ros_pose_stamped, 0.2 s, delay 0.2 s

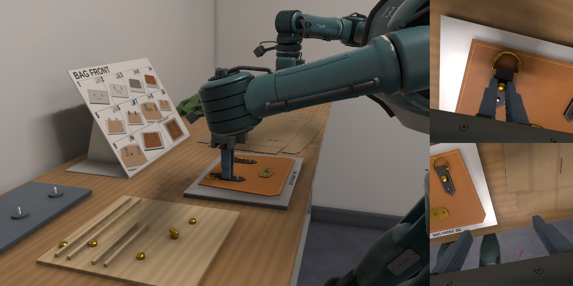R 338 -270 167, 0 0 -100, 0 -100 0, 92. L 433 -20 36, 0 1 -100, 0 -100 -1, 13. Base. Camera 188 841 371, 29 -91 -28, -95 -30 -1
right_pose: {position: {x: 0.3376, y: -0.2698, z: 0.1673}, orientation: {x: -1.000, y: 0.000, z: -0.001, w: 0.001}}
right_gripper: {position: 0.0915}
left_pose: {position: {x: 0.4331, y: -0.0201, z: 0.0359}, orientation: {x: -1.000, y: 0.001, z: -0.001, w: 0.004}}
left_gripper: {position: 0.0130}
base: {forward: 0.0000, left: 0.0000, turn_left: 0.000}

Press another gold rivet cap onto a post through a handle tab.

right_pose: {position: {x: 0.3384, y: -0.2698, z: 0.1669}, orientation: {x: -1.000, y: 0.000, z: -0.001, w: 0.001}}
left_pose: {position: {x: 0.4325, y: -0.0213, z: 0.0360}, orientation: {x: -1.000, y: 0.001, z: -0.001, w: 0.004}}
left_gripper: {position: 0.0280}
base: {forward: 0.0000, left: -0.0001, turn_left: 0.000}
